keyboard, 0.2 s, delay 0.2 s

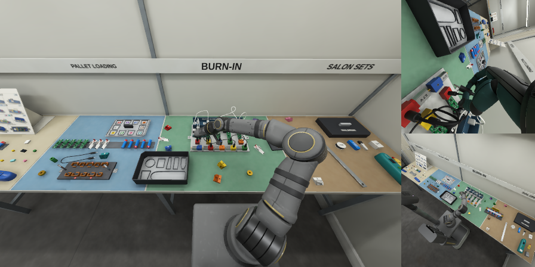R -5 596 510, 0 90 45, -100 0 1, 1, tips 14 29 90, 16 47 91, 5 38 53. Base. Head 0 48. Camera 698, 0 74 67, 100 0 0

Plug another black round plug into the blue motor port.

> f9 x1
